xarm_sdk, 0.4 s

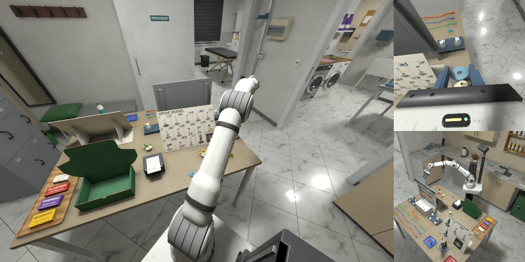R 295 -756 326, 53 -41 -74, -61 -79 0, 43. Base. Head -52 39. Camera -24 82 743, 47 -61 -63, -79 -61 0
arm.set_servo_cartesian([294.8, -756.2, 325.7, -179.8, -42.2, -37.6])
arm.set_gripper_position(335)
base.move(0.0, 0.0, 0.0)
head.move(-52.1, 39.3)

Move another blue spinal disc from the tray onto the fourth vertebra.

arm.set_servo_cartesian([275.5, -744.2, 286.5, -179.7, -42.1, -37.7])
arm.set_gripper_position(260)
base.move(-0.2, 0.0, 0.0)
head.move(-52.3, 39.3)
